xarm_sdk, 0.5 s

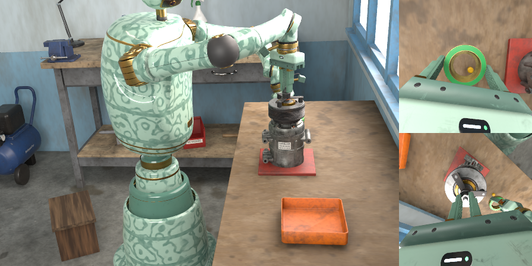R 522 -81 277, -1 -2 -100, -79 61 0, 16. L 520 157 74, 35 -4 -94, -12 -99 0, 92. Base. Camera 680 -1615 797, -27 88 -40, 96 26 -7
right.set_servo_cartesian([521.5, -81.3, 276.5, -179.9, -1.1, -127.7])
right.set_gripper_position(124)
left.set_servo_cartesian([520.2, 157.3, 74.3, -179.8, -20.7, -7.2])
left.set_gripper_position(708)
base.move(0.0, 0.0, 0.0)

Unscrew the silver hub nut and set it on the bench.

right.set_servo_cartesian([522.8, -79.3, 277.9, -180.3, -0.3, -60.8])
right.set_gripper_position(62)
left.set_servo_cartesian([413.8, 108.8, 55.0, -179.9, -20.5, -16.0])
left.set_gripper_position(607)
